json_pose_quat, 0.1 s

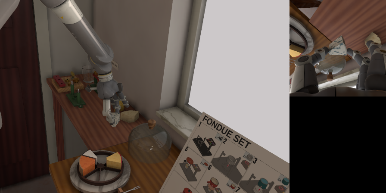R 586 -169 1015, 15 -17 -97, 86 51 4, 55, tips 0 -41 176, 30 95 176, 0 37 178, -30 101 174. Camera -80 -904 1591, 69 58 -43, 68 -73 8
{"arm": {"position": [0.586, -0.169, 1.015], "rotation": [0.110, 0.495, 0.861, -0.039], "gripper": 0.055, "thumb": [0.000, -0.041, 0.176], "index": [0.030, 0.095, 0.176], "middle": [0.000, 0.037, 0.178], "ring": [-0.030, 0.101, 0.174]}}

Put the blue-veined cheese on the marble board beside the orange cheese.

{"arm": {"position": [0.559, -0.170, 1.015], "rotation": [0.097, 0.640, 0.760, -0.057], "gripper": 0.040, "thumb": [0.000, -0.035, 0.174], "index": [0.030, 0.094, 0.176], "middle": [0.000, 0.028, 0.176], "ring": [-0.030, 0.107, 0.170]}}
